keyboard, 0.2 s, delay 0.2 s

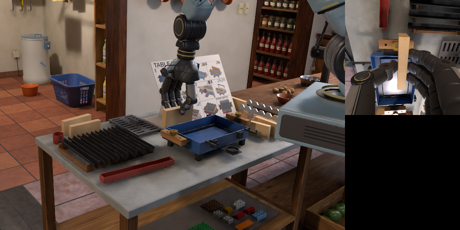R 45 420 1285, -7 100 7, -65 -10 75, 15, tips 0 -20 175, 30 18 178, 0 18 178, -30 18 178. Base. Camera 599, 2 33 94, 100 -5 0

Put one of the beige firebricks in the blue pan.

> d9 f10 w33 x14 thumb 0 -1 0 index 0 1 0
